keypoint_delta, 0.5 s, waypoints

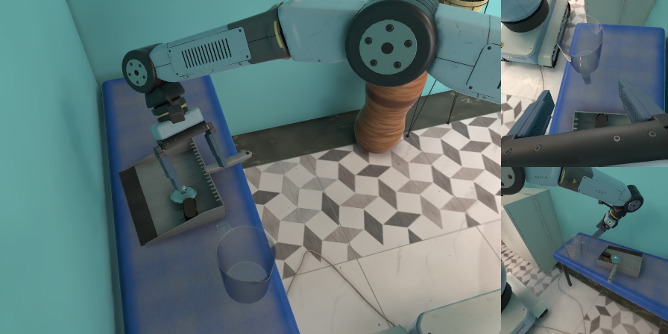R -104 664 516, 38 75 -55, -82 0 -57, 94. Camera 1342, 0 78 62, 100 0 0

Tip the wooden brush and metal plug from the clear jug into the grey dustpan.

R500498500500498500500498500
